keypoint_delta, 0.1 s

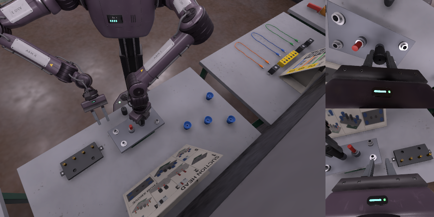R -248 765 338, 36 67 -64, -87 0 -49, 32. L -62 791 360, 0 100 0, 57 0 82, 33. Base. Camera 923, 6 88 48, 100 -6 0

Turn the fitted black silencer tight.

R500500500 L501500500507499511491500490 B500500500
